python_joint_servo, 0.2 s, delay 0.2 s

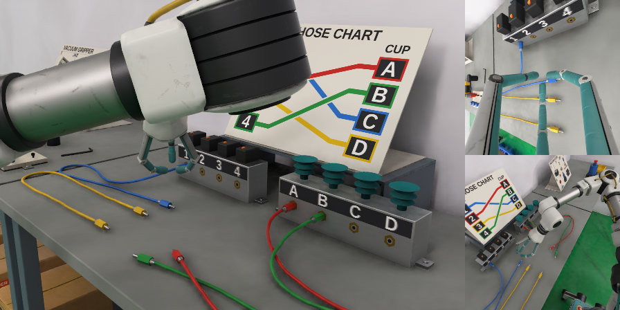R joints 132 56 -116 121 -89 42 19, 575 -49 920, 45 48 -75, -51 -55 -66, 18, tips 0 -15 199, 13 8 199, -14 8 199. Torso joints 202. Base. Camera -21 -803 1230, 69 67 -29, 70 -71 1
arm.servo_j([2.309, 0.976, -2.031, 2.104, -1.546, 0.730, 0.330])
arm.gripper.move(0.018)
arm.move_thumb(0.000, -0.015, 0.199)
arm.move_index(0.013, 0.008, 0.199)
arm.move_middle(-0.014, 0.008, 0.199)
torso.move(0.202)
base.move(0.000, 0.000, 0.000)

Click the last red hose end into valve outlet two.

arm.servo_j([2.222, 1.514, -1.988, 2.176, -1.186, 0.949, -0.556])
arm.gripper.move(0.019)
